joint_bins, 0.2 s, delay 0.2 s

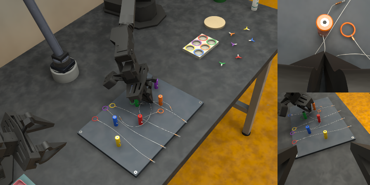R joints -4 -30 138 58 66 89, 306 -329 193, 30 76 -58, 91 -40 -6, 66. L joints 64 44 63 -21 72 -89, 365 12 14, 32 11 -94, 36 -93 2, 0. Camera 759 -598 819, -40 56 -72, 85 52 -7

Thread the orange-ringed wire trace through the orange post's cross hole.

128 128 128 128 128 128 255 126 119 143 129 115 104 0
